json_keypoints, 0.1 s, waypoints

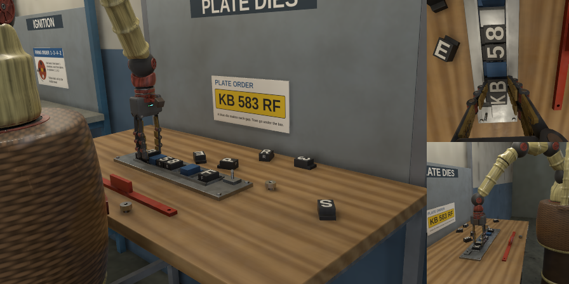R 409 515 54, -1 0 -100, -93 -36 1, 47. Base. Camera 131 -805 440, 34 90 -27, 93 -37 -6
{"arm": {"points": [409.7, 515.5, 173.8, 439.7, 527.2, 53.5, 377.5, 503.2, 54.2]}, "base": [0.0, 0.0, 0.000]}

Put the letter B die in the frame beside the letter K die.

{"arm": {"points": [410.5, 515.8, 172.1, 437.0, 525.8, 51.9, 382.2, 505.3, 52.4]}, "base": [0.7, -0.7, 0.000]}
